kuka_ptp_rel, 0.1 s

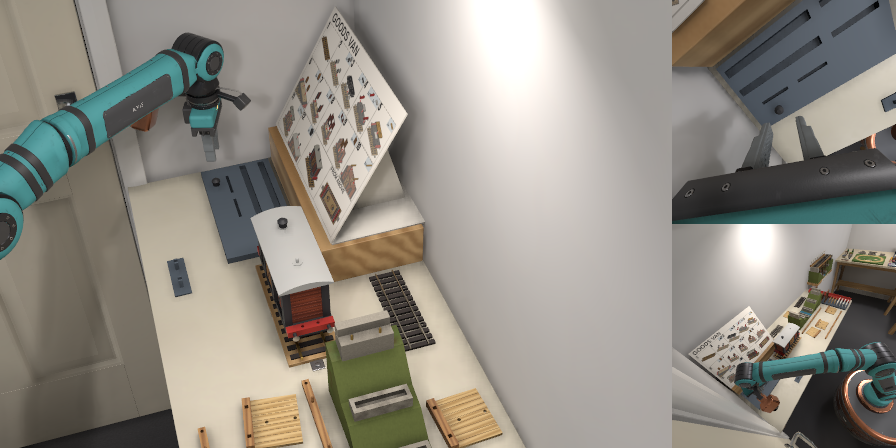R joints -27 27 67 0 87 -121, 826 392 118, 0 -1 -100, -52 -85 1, 33. Base. Camera 353 -1095 1243, 34 67 -66, 87 -48 -4

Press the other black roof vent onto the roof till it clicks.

PTP_REL {A1 -0.14, A2 0.13, A3 0.98, A4 -0.10, A5 -1.11, A6 -0.11}
